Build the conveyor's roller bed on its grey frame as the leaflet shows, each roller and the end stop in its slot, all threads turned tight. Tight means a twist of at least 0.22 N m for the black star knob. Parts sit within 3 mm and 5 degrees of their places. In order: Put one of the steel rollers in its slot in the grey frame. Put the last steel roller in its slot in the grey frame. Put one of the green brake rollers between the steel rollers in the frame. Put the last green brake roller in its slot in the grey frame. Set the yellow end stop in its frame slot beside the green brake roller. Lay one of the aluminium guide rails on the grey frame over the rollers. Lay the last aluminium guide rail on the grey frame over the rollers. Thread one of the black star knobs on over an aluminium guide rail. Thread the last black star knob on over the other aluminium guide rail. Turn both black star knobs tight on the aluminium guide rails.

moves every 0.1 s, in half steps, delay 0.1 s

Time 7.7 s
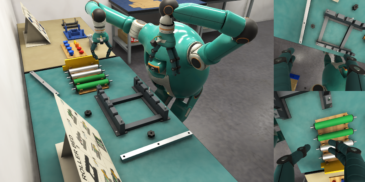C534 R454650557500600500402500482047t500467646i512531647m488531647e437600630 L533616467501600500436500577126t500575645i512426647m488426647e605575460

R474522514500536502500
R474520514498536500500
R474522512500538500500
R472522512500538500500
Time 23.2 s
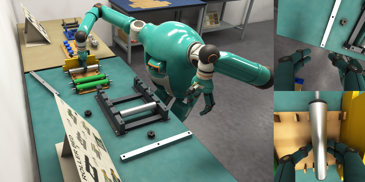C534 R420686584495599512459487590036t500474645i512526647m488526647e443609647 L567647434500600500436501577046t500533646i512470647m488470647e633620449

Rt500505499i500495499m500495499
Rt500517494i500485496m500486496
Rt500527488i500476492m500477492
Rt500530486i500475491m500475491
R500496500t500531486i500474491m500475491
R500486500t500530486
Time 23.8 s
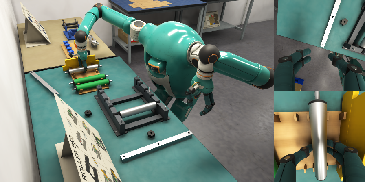C534 R420686584495599511459487590031t500476645i512525646m488524647e443609647 L567647434500600500436501577046t500533646i512470647m488470647e633620449

R503470495
R510454488500502500500
R524444474e499484490
R540444456498500500500e490484477
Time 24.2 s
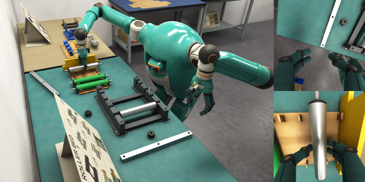C534 R421679582495599511459487590031t500476645i512524646m488524647e443606647 L567647434500600500436501577046t500533646i512470647m488470647e633620449

R550448442e482488464
R559456435498500498500e477490453
R564460430497500496500e475488443
R566464427497500496500e476484433
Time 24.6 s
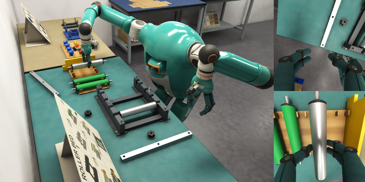C534 R433668569495599510459489591031t500476645i512524646m488524647e438604637 L567647434500600500436501577046t500533646i512470647m488470647e633620449

R568472425496500499500
R568480425496500499500
R568488425
R570494425497500496500
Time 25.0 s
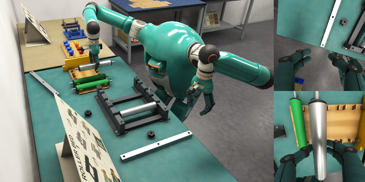C534 R448663553496600507459491591031t500476645i512524646m488524647e433601619 L567647434500600500436501577046t500533646i512470647m488470647e633620449

R571498423495498497500e492488408
R569498423
R569496423496500499500
R570498425
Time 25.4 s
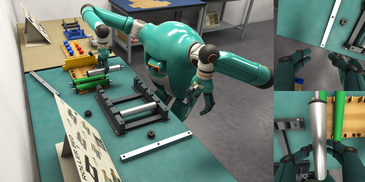C534 R464663536497600506458494590031t500476645i512524646m488524647e433600598 L567647434500600500436501577046t500533646i512470647m488470647e633620449

R570498425496500499500e518492406
R569498423496500499500e526492405
R570502425496500499500e529498411
R570510425496500499500e535500412
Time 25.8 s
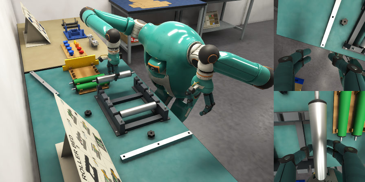C534 R479663519498600503458496591031t500476645i512524646m488524647e438599576 L567647434500600500436501577046t500533646i512470647m488470647e633620449

R564518430496500499500
R555520437
R543522453498498498500
R528514470
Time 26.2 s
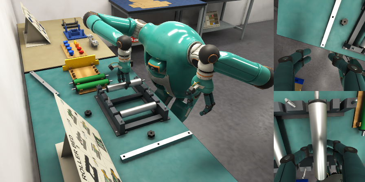C534 R493667504499600501458498591031t500476645i512524646m488524647e446601560 L567647434500600500436501577046t500533646i512470647m488470647e633620449

R514506484498500498500
R505502495
R502498500498500500500
hold
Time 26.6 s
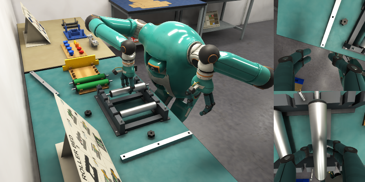C534 R496669501500600501458499591031t500476645i512524646m488524647e447602558 L567647434500600500436501577046t500533646i512470647m488470647e633620449

hold
hold
R498504498
R496512499
R496520499500500502500
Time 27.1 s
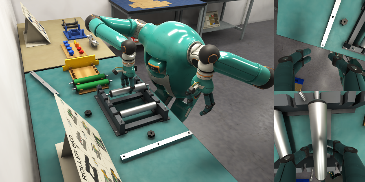C534 R495670501500600500458500591031t500476645i512524646m488524647e447603558 L567647434500600500436500577046t500533646i512470647m488470647e633620449

R496526499
R498528498
R500528500
R500520500
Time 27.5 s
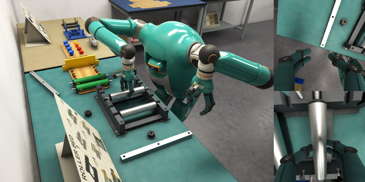C534 R495676501499600500458499591031t500476645i512524646m488524647e446606556 L567647434500600500436500577046t500533646i512470647m488470647e633620449

R500512500
hold
hold
hold
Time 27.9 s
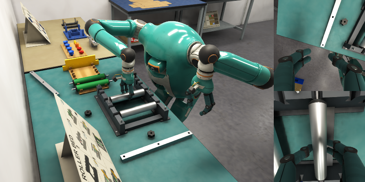C534 R495679501499600500458499591031t500476645i512524647m488524647e446607556 L567647434500600500436500577046t500533646i512470647m488470647e633620449

R500500500t500516495i500487496m500487496
Rt500501500i500499500m500499500
Rt500498500i500501500m500501500
Rt500497500i500503500m500503500
Rt500497500i500503500m500503500
Rt500496500i500505500m500505500
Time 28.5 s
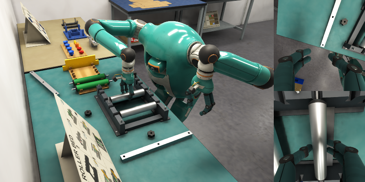C534 R495679501499600500458499591036t500473645i512526647m488526647e446607556 L567647434500600500436501577046t500533646i512470647m488470647e633620449

Ri500503500
Rt500497500m500502500
R500498500
R500490500
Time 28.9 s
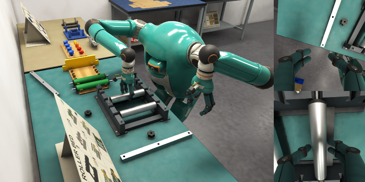C534 R495679501499600500458499591044t500469645i512530647m488530647e446607556 L567647434500600500436500577046t500533646i512470647m488470647e633620449

R498478502
R493462507e496474513
R484450513t500499500i500501500m500501500e495466523
R468446527
